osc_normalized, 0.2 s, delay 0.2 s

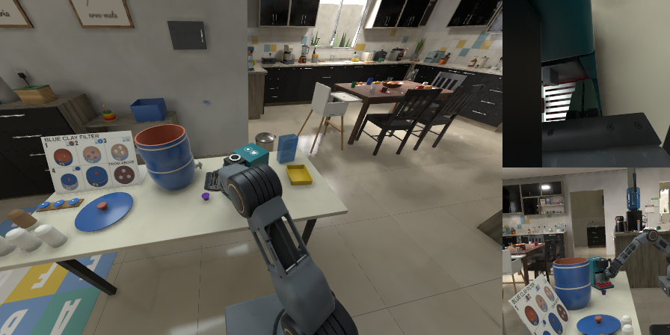R 611 65 83, 38 -65 -65, -86 -50 -1, 1. Base. Camera 24 148 666, 77 -17 -62, -22 -98 0

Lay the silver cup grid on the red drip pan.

[0.002, -0.001, -0.005, 0.000, 0.000, 0.000, 1.00, 0.000, 0.000, 0.000]
